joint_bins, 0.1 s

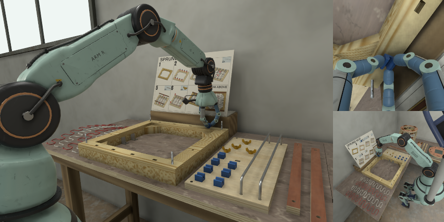R joints 9 41 63 4 54 -10, 648 -97 54, 18 0 -98, 98 -1 18, 18, tips 0 -15 145, 15 9 146, -15 9 146. Torso joints 152. Base. Camera -200 -458 283, 81 56 -18, 56 -83 -4

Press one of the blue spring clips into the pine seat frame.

128 129 128 128 127 128 25 128 128 128 128 128 128 128 128 128 128 128 128 128
